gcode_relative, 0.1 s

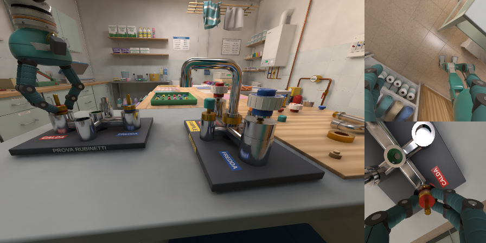R 590 -13 942, -1 3 -100, -43 90 3, 15, tips 0 -17 145, 12 16 146, -12 16 146. L 301 380 1116, 0 0 -100, 0 -100 0, 126, tips 0 75 145, 12 -74 147, -12 -74 147. Base. Head -38 20. Camera 177 -58 1008, 74 -58 -34, -62 -79 0

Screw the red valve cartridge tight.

T1 G91 G1 X0.0 Y0.0 Z0.0 A0.0 B0.2 C-12.8 S0.5
